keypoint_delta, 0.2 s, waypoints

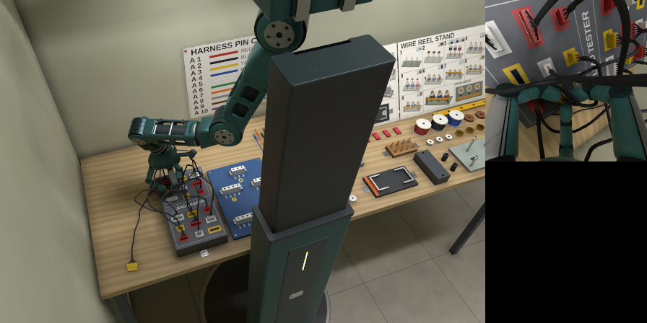R -216 1086 840, 11 91 -40, -48 -30 -82, 16, tips 0 -17 133, 11 6 132, -16 9 135. Base. Camera 1924, 1 75 67, 100 -2 0

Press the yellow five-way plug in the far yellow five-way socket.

R501501499493495487508505513t500510495i489494493m516491489 B500500500
